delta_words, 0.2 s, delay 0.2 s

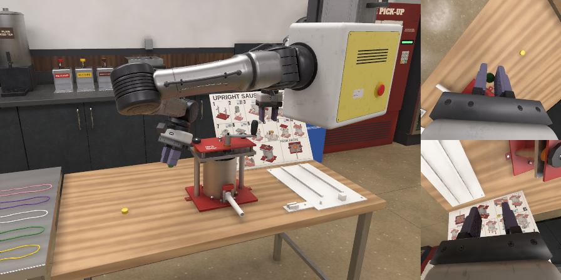R 238 341 1274, 0 100 0, -98 0 -19, 42. L -130 405 965, -27 90 -33, -80 -2 59, 18. Base. Camera 631, 0 33 95, 100 -1 0

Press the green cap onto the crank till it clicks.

R right 0 L right 78 up 52 away 66 tipnear 2 ccw 34 tipright 3 close 9
